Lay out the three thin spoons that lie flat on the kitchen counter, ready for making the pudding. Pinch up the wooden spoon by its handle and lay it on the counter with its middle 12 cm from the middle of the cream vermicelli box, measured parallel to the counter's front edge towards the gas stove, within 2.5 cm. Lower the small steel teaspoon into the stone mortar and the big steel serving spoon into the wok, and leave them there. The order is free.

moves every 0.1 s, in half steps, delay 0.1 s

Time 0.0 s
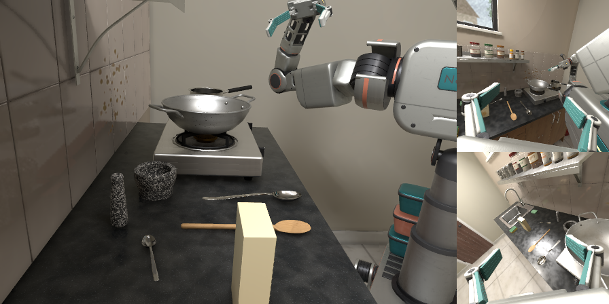C519 R546498505465550420416522550144e556543587 L652483405411507546546512588144e725559352

hold
R496510493501500499500
R492524483504502499460
R482550465512502495460
R473576449519502494460
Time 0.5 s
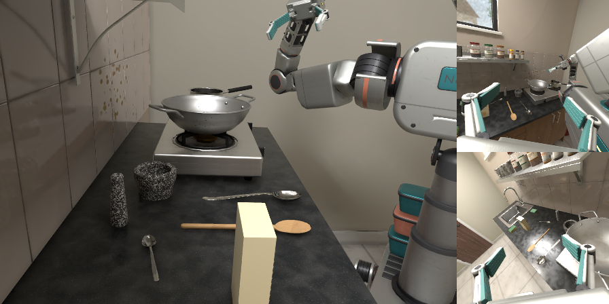C519 R545500503465551421417522551119e557543587 L652483405411507546546512588144e725559352

R468598437527498489460e497496500
R466606436532496487460e489486497
R464610436535494485460e479474492
R462610434535494485479e472464487
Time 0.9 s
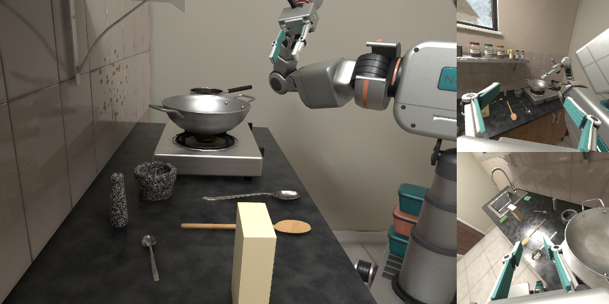C519 R539517492471566431417519553043e556543587 L652483405411507546546512588144e725558352

R462610432532498485500e463460477
R463606429527504489500
R464602425523512493500
R465600419517518495500
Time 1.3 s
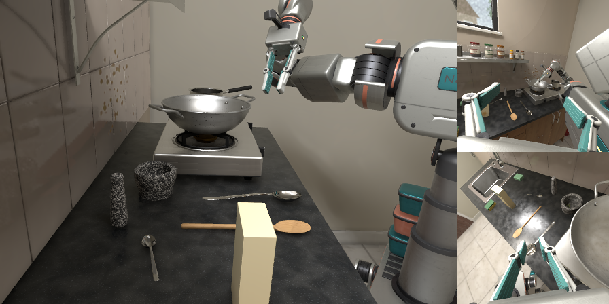C519 R532537480478581445419516556032e550536584 L652483405411507546546512588144e725558352

R466596415513524499500
R465594410508530503500
R467590406505534506500
R468586405501538507500
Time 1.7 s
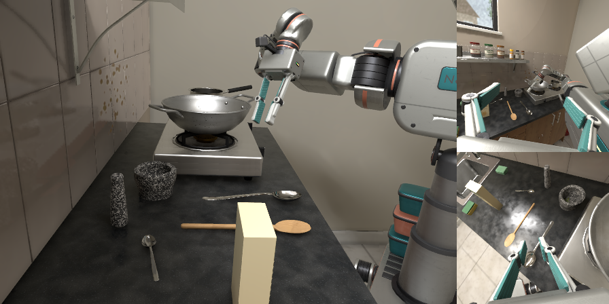C519 R526555464471585456429511569032e540528574 L652483405411507546546512588144e725558352

R467584403498542510500
R468580405498544513500
R470580404499544514500e436494348 Le500502500
R471578405499544514500
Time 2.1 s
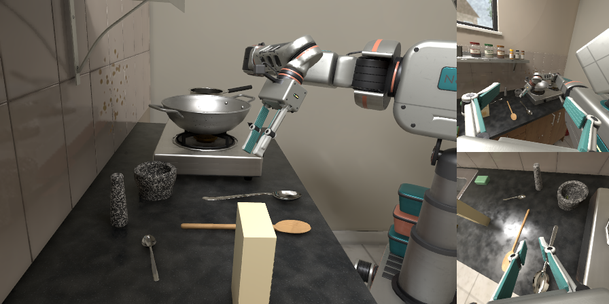C519 R520570447456583466448507585032e527525553 L652483405411507546546512588144e725558352

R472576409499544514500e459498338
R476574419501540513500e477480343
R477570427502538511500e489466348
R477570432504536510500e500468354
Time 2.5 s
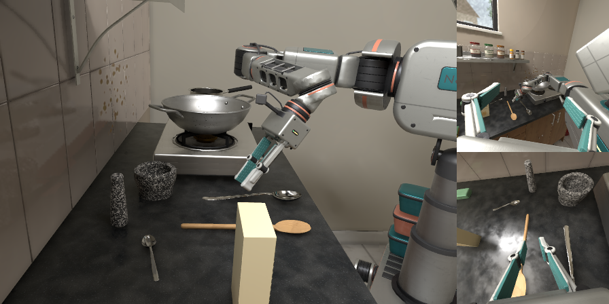C519 R515584432443580480471503596032e519524525 L652483405411507546546512588144e725558352

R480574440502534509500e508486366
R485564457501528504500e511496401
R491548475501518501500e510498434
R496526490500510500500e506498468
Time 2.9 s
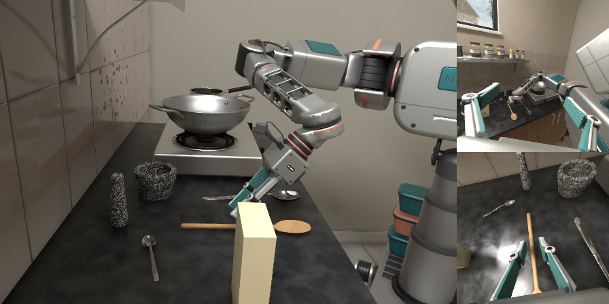C519 R512597422437578494491500600032e519520501 L652483405411507546546512588144e725558352

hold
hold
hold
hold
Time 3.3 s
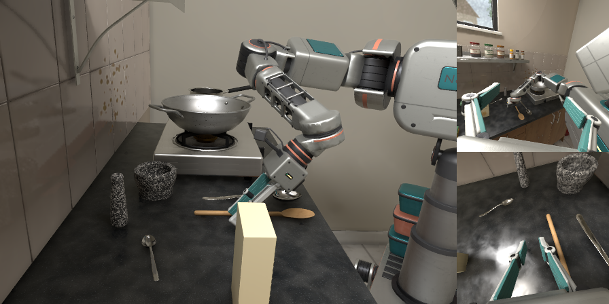C519 R511599421437578496494500600032e520520496 L652483405411507546546512588144e725559352

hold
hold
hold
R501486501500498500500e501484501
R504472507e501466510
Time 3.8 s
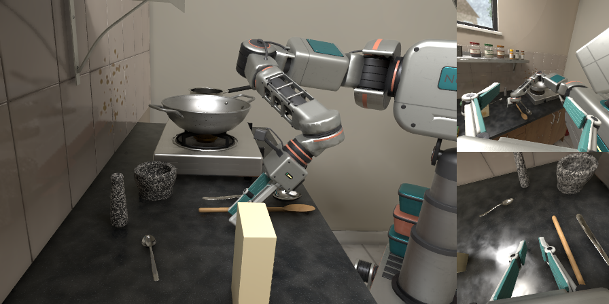C519 R511599421437578496494500600032e520520497 L652483405411507546546512588144e725559352

R511460530500494500500e500462530
R520460558501494499500e494470559
R527472584501494499500e492482580
R530490596501494499500e494494583
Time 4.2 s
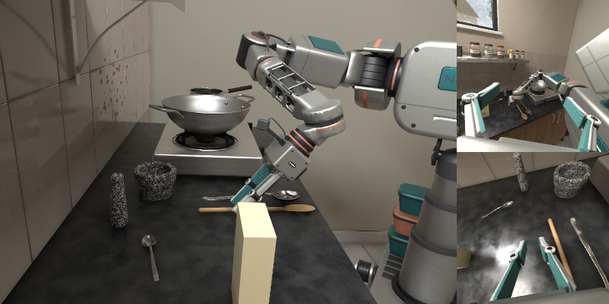C519 R513593426437578494491500600032e520514502 L652483405411507546546512588144e725559352

R530516586e497502565
R524534565e500496535
R512540537e501494507
R505536517e502490490
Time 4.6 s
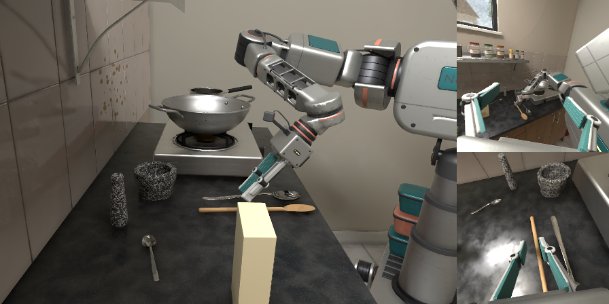C519 R518594441438578492488500599032e519513514 L652483405411507546546512588144e725559352

R503522506
hold
hold
R500500500
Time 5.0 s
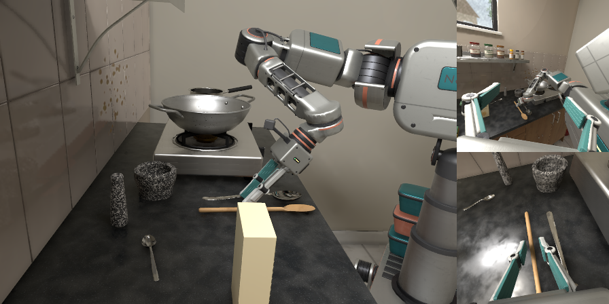C519 R519599444438578493488500599032e519512513 L652483405411507546546512588144e725559352

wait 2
R500504497
R500510497
R500514494499498501500e501496489
R502514496e502494487
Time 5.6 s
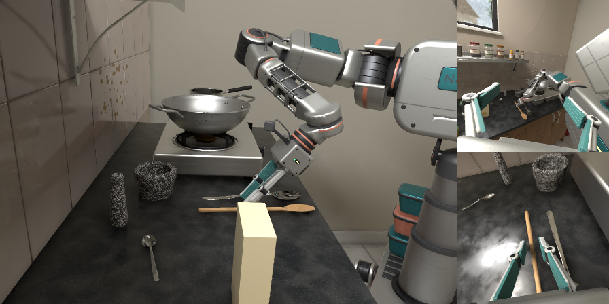C519 R519600443438578493488500599032e519513513 L652483405411507546546512588144e725559352

R500512494e501494489
R500512497e502498487
R499512496e501496489
R501514499e501498489
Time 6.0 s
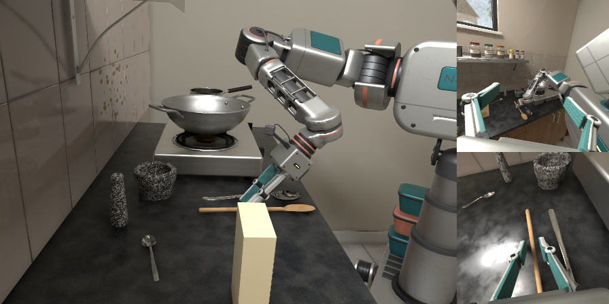C519 R519602442438578492487500599032e519512510 L652483405411507546546512588144e725558352

R500512500e502498490
R500514500e500500492
R500514500e500500492
R500500500e500502503
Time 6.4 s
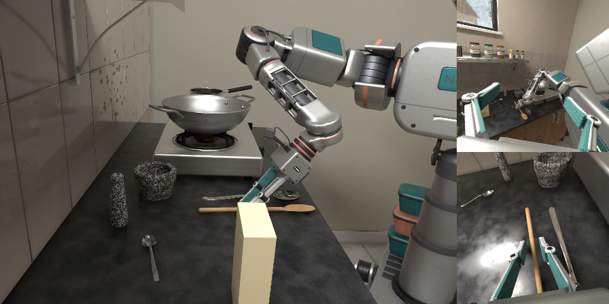C519 R519604442437577492487500599032e520511508 L652483405411507546546512588144e725559352

hold
hold
hold
hold
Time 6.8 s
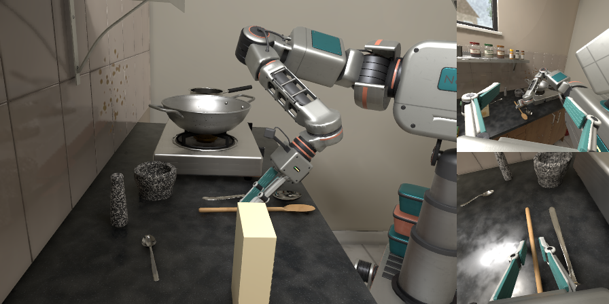C519 R519604442437578492487500599032e520511508 L652483405411507546546512588144e725559352

hold
R499500499500500500468
hold
hold
R500500500
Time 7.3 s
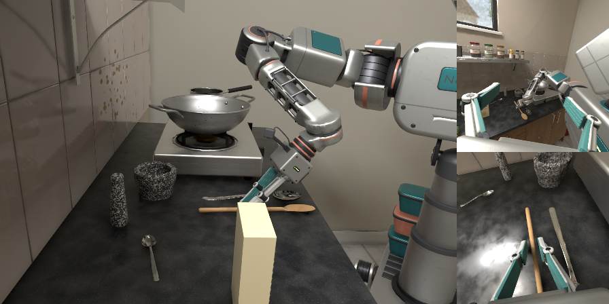C519 R519604442437578492487500599016e520511509 L652483405411507546546512588144e725559352

hold
hold
hold
hold
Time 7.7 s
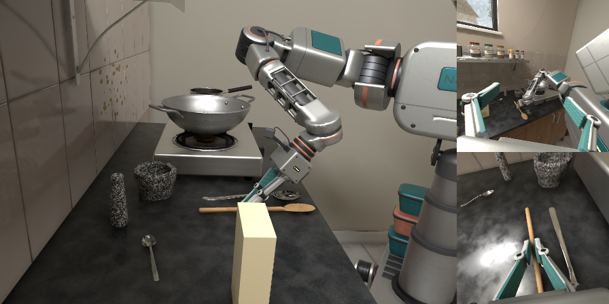C519 R519604442437578492487500599011e520511509 L652483405411507546546512588144e725559352

R500486500500496500500
R499468496500492500500
R497442481500486500500
R493426463500480500500
R488432433500474500500
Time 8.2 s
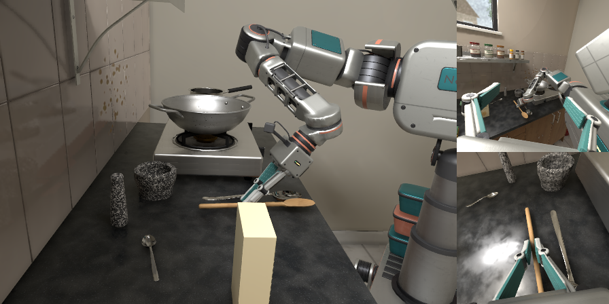C519 R519599441438578489483500599011e520509512 L652483405411507546546512588144e725559352

R485452409500474500500
R482474390500474500500e505486449
R481490383500474500500e506492438
R479496381499476501500e506498438
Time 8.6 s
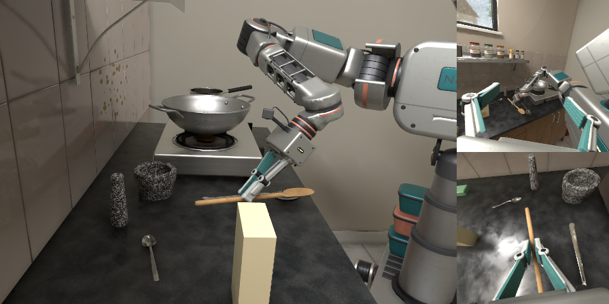C519 R516589426441578480468500595011e521505509 L652483405411507546546512588144e725558352

R479500381499476501500e508506437
R479502381497476500500e509510438
R479506384499474499500
R482520400497474500500
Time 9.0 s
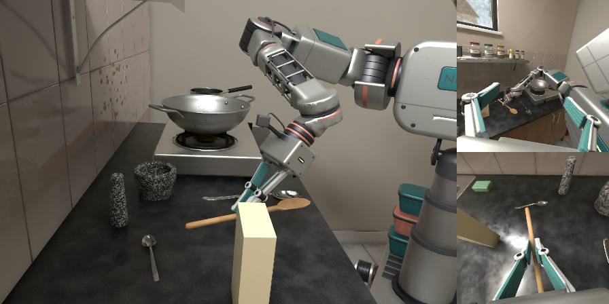C519 R513588405444578472454499589011e522505497 L652483405411507546546512588144e725558352

R487532420499476501500
R491538451499482501500
R496534474499488501500
R499522493499494499500
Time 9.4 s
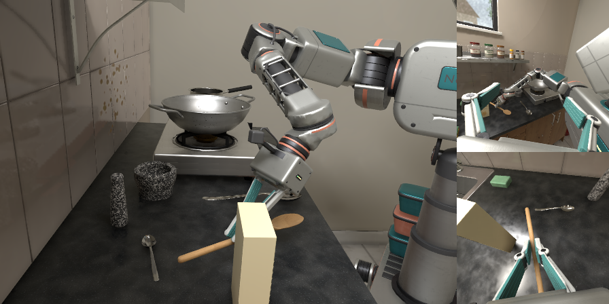C519 R510593389448578464442499582011e524510488 L652483405411507546546512588144e725558352

R500512500
hold
hold
hold
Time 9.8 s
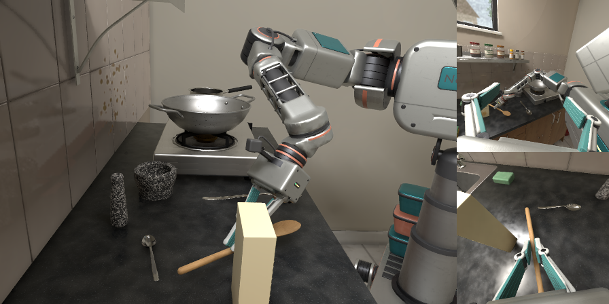C519 R510596388450578462440500580011e523512488 L652483405411507546546512588144e725559352

R500510500
R499522501
R499532499499500501500
R500534500
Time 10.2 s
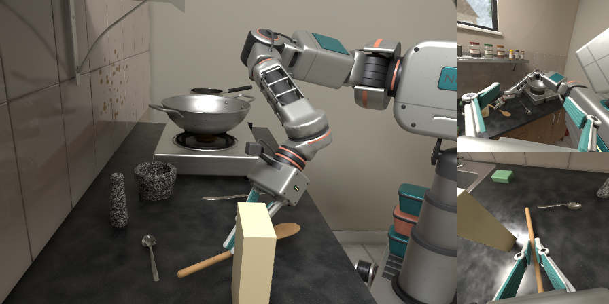C519 R510598388450578462440500580011e523513488 L652483405411507546546512588144e725559352

R500528500
R500520500500500500521
hold
hold
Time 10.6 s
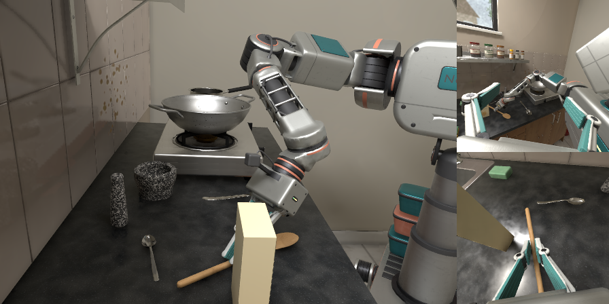C519 R510603388449577462440500580020e523516487 L652483405411507546546512588144e725559352

hold
hold
hold
R501488501501494499500
R500476503503486497500e494482527
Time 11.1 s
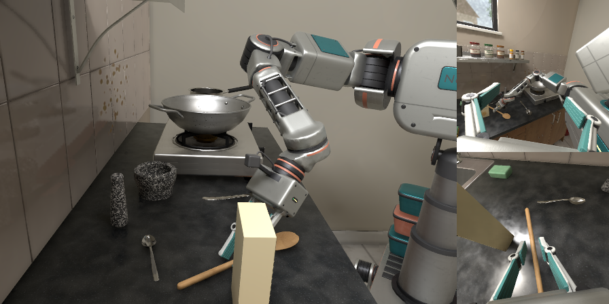C519 R510603388449577462440500580032e523516487 L652483405411507546546512588144e725559352

R487464504504474496500e491478543
R471462504506464495500e489480553
R449464497506458495500
R430472494506456495500
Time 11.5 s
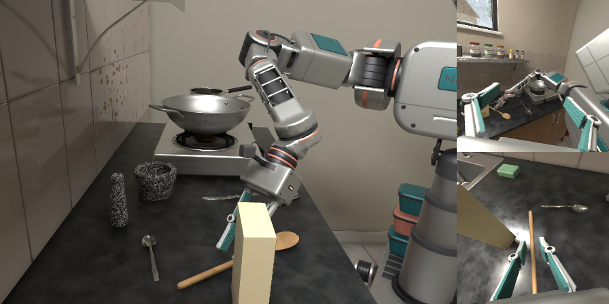C519 R508598389456579458430499571032e522513493 L652483405411507546546512588144e725559352

R414480489506456495500
R407482487506454495500
R410484487507454496500
R411486488507456496500
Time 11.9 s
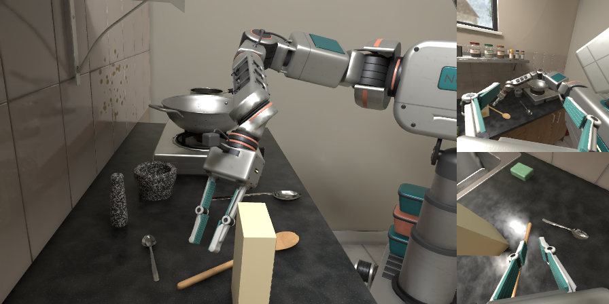C519 R494594387472583451413500549032e520514499 L652483405411507546546512588144e725559352

R416490487506456497500
R420496489507456499500
R432510491507456499500
R451522493506460500500
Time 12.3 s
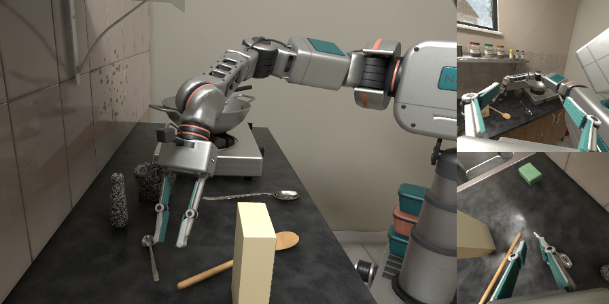C519 R478592385488586450403500524032e521519493 L652483405411507546546512588144e725558352

R472530496504468502500
R485528498503478503500
R493520501501488501500
hold
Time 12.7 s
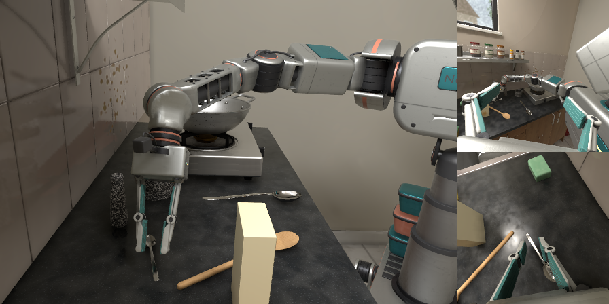C519 R471596384499587451400500502032e525526481 L652483405411507546546512588144e725558352

hold
hold
R501510499501496501500
R501520499501494501500
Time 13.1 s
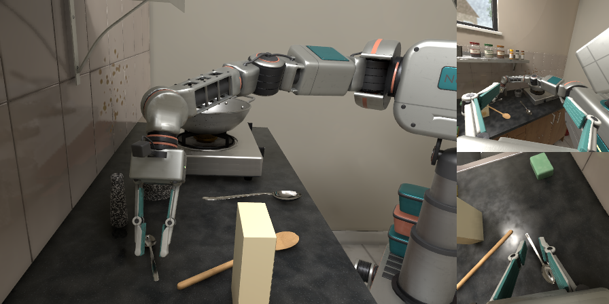C519 R471597384500587451400500500032e525527480 L652483405411507546546512588144e725559352

R501528499
R500528500500498500500
R501522501
R500516500
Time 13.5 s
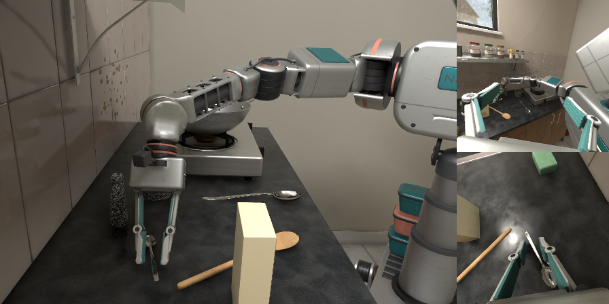C519 R471602384501588452400500497032e526530478 L652483405411507546546512588144e725559352

hold
hold
hold
R500502500500498500468
hold
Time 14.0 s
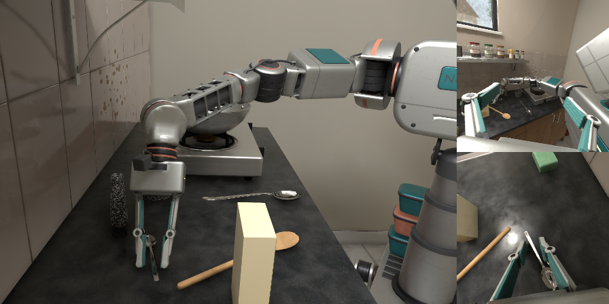C519 R471604384501588452400500497032e526531477 L652483405411507546546512588144e725559352

hold
hold
hold
R500500500
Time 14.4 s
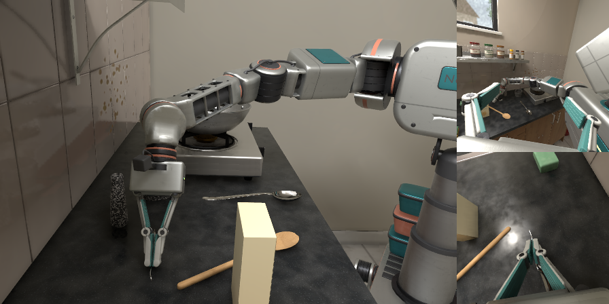C519 R471604384501588452400500497002e526532477 L652483405411507546546512588144e725559352

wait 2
R500494500500508500500
R500486500497516500500
R499476501493528501500
R497468503490536501500
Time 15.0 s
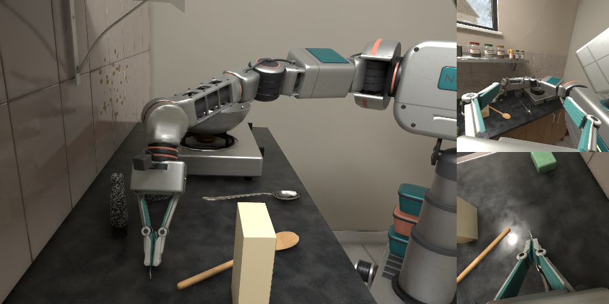C519 R471603384499587451400500501002e525530479 L652483405411507546546512588144e725559352

R498464504490540501500
R500460506490542501500
R500462508489544502500
R498462510489544502500
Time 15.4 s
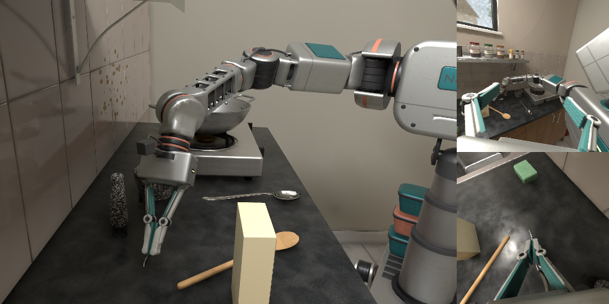C519 R471597385486584448403499524002e522524490 L652483405411507546546512588144e725559352

R498464513490544504500
R496464514491546502500
R496464517491546505500
R498464518491546505500e502468514
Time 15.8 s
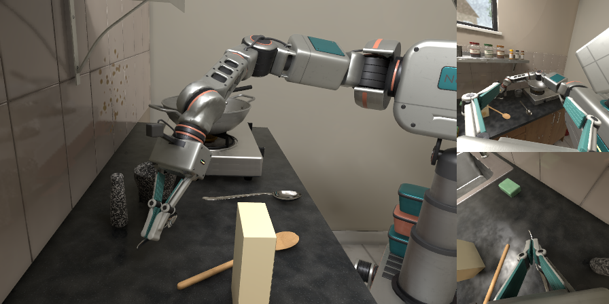C519 R470590387470580449413499550002e521516496 L652483405411507546546512588144e725559352

R497464521493546507500e502476511
R497466524493546507500e504474504
R496466525494546508500e506474497
R499466528494546508500e507472493
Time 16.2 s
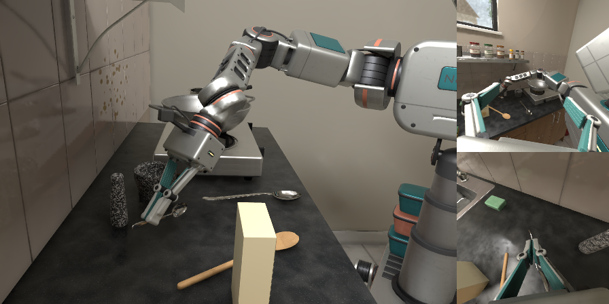C519 R470584391453576455431500572002e521511499 L652483405411507546546512588144e725559352

R498466531494546508500
R497468535495546510500
R494470541495546510500
R494470544497544511500
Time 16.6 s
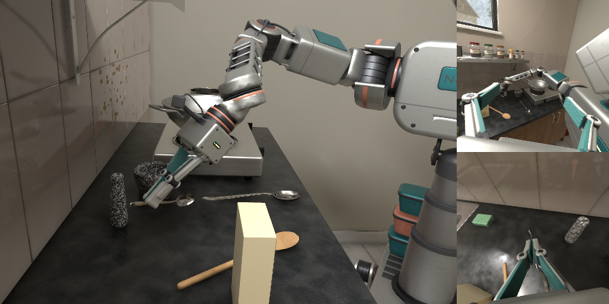C519 R470578396438572468454500589002e522506497 L652483405411507546546512588144e725559352

R492470551498544510500
R491472556498546510500
R487472563498546510500
R485474567501546510500
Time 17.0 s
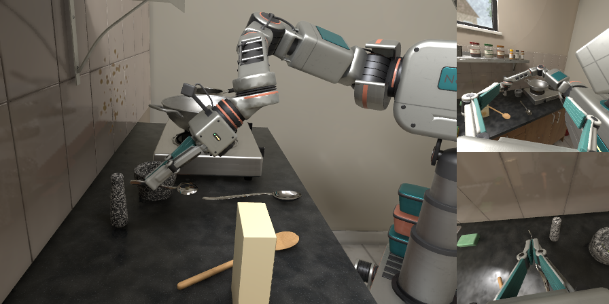C519 R468572405427567485480500598002e524502495 L652483405411507546546512588144e725559352

R480476577501546510500
R477478585502546511500e510476491
R471480596502544511500e507478502
R466480606504544510500
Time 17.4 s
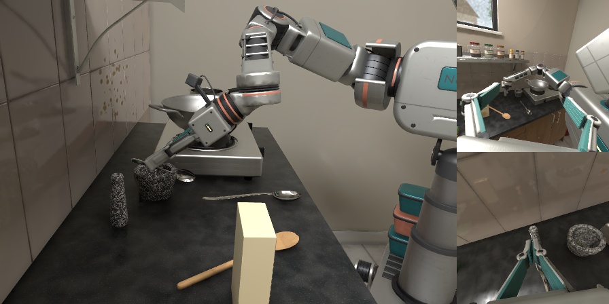C519 R465568419422562506509500600002e525498493 L652483405411507546546512588144e725559352

R461482616504544510500
R458486624504544510500
R455490627505544509500
R457496625505542509500
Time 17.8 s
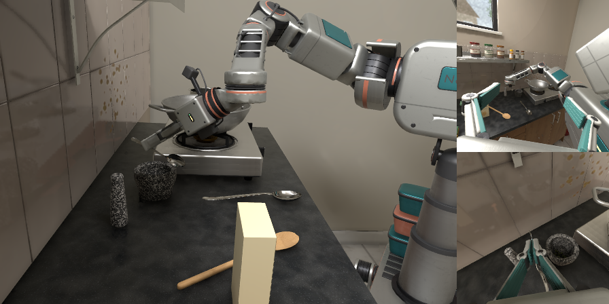C519 R458564439423556529535500594002e525496497 L652483405411507546546512588144e725559352

R461506618505538509500
R465516604504534507500
R475526577504526504500
R483530547503516503500
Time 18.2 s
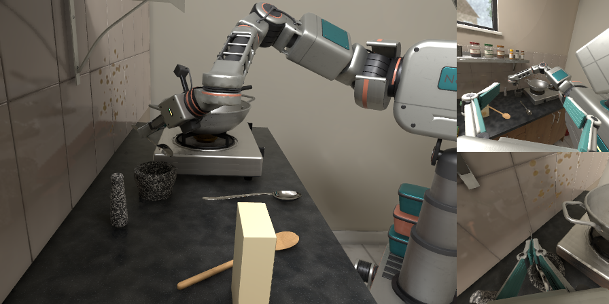C519 R451565461429552548556500583002e524497502 L652483405411507546546512588144e725559352

R493522519
hold
hold
hold
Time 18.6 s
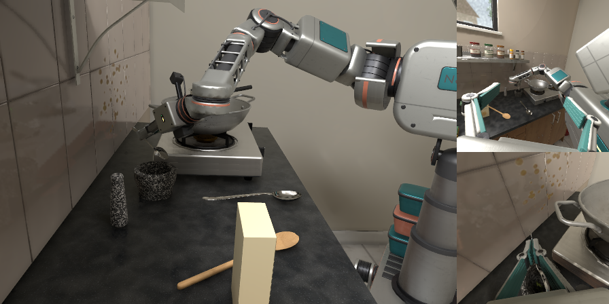C519 R449569467432550554562500578002e523500502 L652483405411507546546512588144e725559352

hold
hold
R500516500
R500532500
R500550500
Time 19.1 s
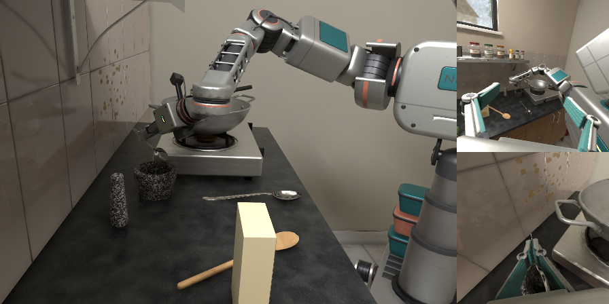C519 R449570467432550554562500578002e523501502 L652483405411507546546512588144e725559352

R499556499
R500556500500500500500
R500548500
R500534500500500500500
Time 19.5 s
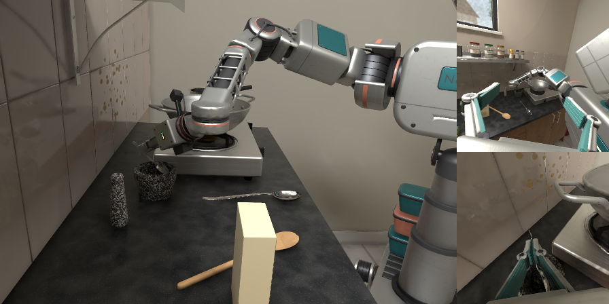C519 R449580467432550554562500578002e522506500 L652483405411507546546512588144e725559352

R501522499500500500526
R501512499
hold
hold
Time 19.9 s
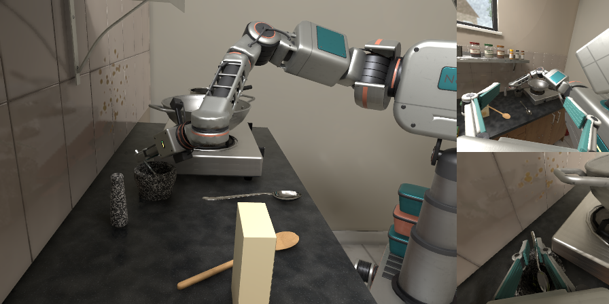C519 R449584467432550554562500578030e521509498 L652483405411507546546512588144e725558352

hold
hold
R509488498497496497500
R520478495495490494500
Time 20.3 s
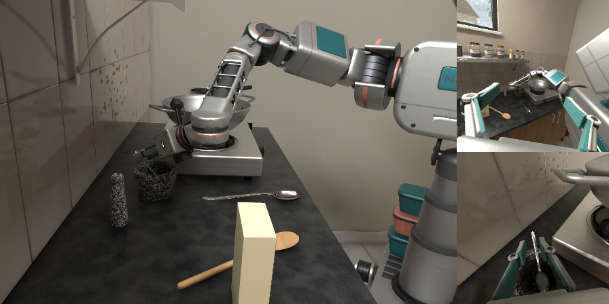C519 R449584467432550554562500578032e521509498 L652483405411507546546512588144e725559352

R546472494492482488500
R573476494490476482500
R595486495488472478500
R608496500487470477500e502494603
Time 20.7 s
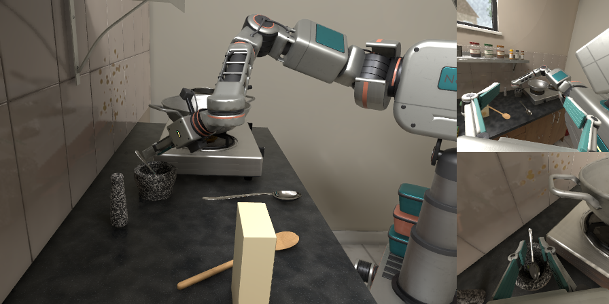C519 R458580465431558543552500585032e521504508 L652483405411507546546512588144e725559352

R616506503489470475500e500520608
R619512503490470474500e500538602
R620514502491470475500e503544587
R621518496493470474500e503548572
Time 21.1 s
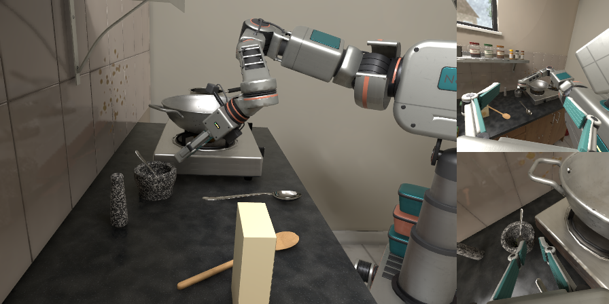C519 R479581466434571525535500594032e521506527 L652483405411507546546512588144e725559352

R621522491493468474500e504548555
R618528485496468474500e502536538
R614536480498468474500e500520518
R607544476498470474500e498512504
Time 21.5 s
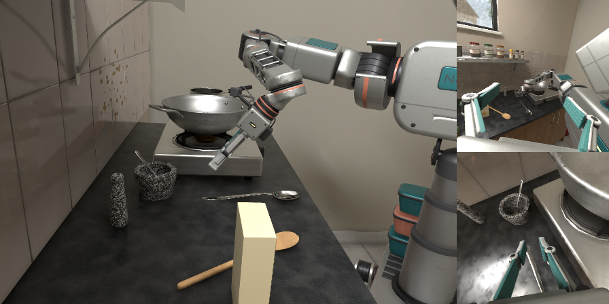C519 R501584464442581509515500599032e522513538 L652483405411507546546512588144e725559352

R588554475500472476500e496518501
R565556479500474479500e497526503
R539552489500480482500
R520540495499486487500
